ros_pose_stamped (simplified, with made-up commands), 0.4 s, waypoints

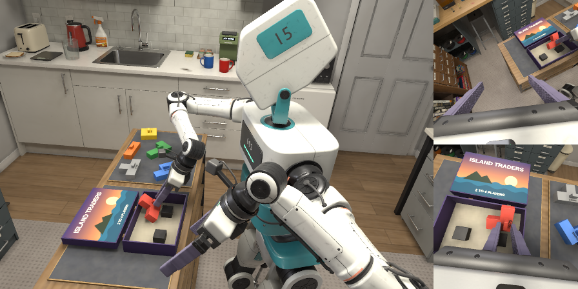R 426 -120 71, 47 -12 -87, -24 -97 0, 28. L 386 313 301, 54 -24 -81, -55 -83 -13, 128. Base. Camera 441 796 854, -20 -83 -51, -98 20 5
right_pose: {position: {x: 0.4264, y: -0.1197, z: 0.0710}, orientation: {x: 0.961, y: -0.118, z: 0.248, w: 0.033}}
right_gripper: {position: 0.0280}
left_pose: {position: {x: 0.3863, y: 0.3133, z: 0.3010}, orientation: {x: 0.904, y: -0.292, z: 0.310, w: 0.030}}
left_gripper: {position: 0.1280}
base: {forward: 0.0000, left: 0.0000, turn_left: 0.000}

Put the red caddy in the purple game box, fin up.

right_pose: {position: {x: 0.4323, y: -0.1209, z: 0.0630}, orientation: {x: 0.961, y: -0.118, z: 0.249, w: 0.032}}
left_pose: {position: {x: 0.3870, y: 0.3127, z: 0.3015}, orientation: {x: 0.902, y: -0.295, z: 0.313, w: 0.031}}
